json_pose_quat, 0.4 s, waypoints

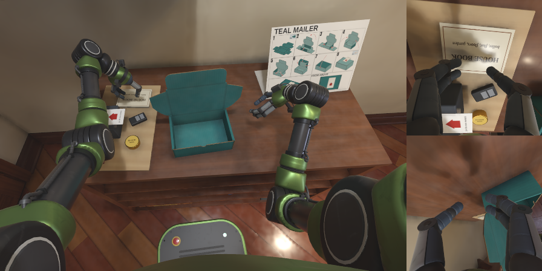R 574 -280 92, 19 60 -78, -88 45 13, 40, tips 0 -29 146, 12 28 147, -12 28 147. L 725 247 69, 9 -1 -100, -14 -99 -1, 45, tips 0 31 146, 12 -31 147, -12 -32 147. Base. Camera 100 -8 747, 49 -6 -87, -11 -99 0
{"right": {"position": [0.574, -0.280, 0.092], "rotation": [0.247, -0.474, 0.815, 0.222], "gripper": 0.040, "thumb": [0.000, -0.029, 0.146], "index": [0.012, 0.028, 0.147], "middle": [-0.012, 0.028, 0.147]}, "left": {"position": [0.725, 0.247, 0.069], "rotation": [0.000, 0.997, -0.068, 0.044], "gripper": 0.045, "thumb": [0.000, 0.031, 0.146], "index": [0.012, -0.031, 0.147], "middle": [-0.012, -0.032, 0.147]}, "base": [0.000, 0.000, 0.000]}

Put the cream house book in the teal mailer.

{"right": {"position": [0.575, -0.279, 0.092], "index": [0.012, 0.029, 0.147]}, "left": {"gripper": 0.030, "thumb": [0.000, 0.023, 0.146], "index": [0.012, -0.023, 0.147], "middle": [-0.012, -0.024, 0.147]}, "base": [0.000, 0.000, 0.001]}
